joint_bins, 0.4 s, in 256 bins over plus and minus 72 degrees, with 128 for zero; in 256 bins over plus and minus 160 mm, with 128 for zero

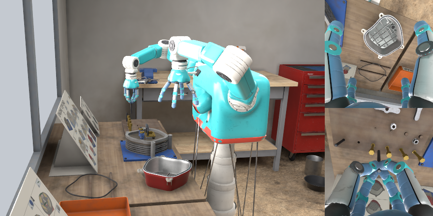R joints 98 81 -95 110 106 -78 -10, 428 -344 993, -1 0 -100, 57 82 -1, 1, tips 0 -7 123, 8 0 123, 0 8 123, -7 0 123. L joints 116 81 -76 128 -53 94 -132, 299 240 1140, -1 1 -100, -90 43 1, 126, tips 0 73 123, 73 0 123, 0 -73 123, -73 0 123. Torso joints 428. Base. Camera 601 1528 1469, -18 -95 -26, -98 17 3

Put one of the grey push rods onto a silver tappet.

137 112 131 138 132 128 156 0 128 128 128 128 128 128 128 128 128 128 128 128 128 128 128 128 128 128 128 255 128 128 128 128 128 128 128 128 128 128 128 128 129 128 128 128
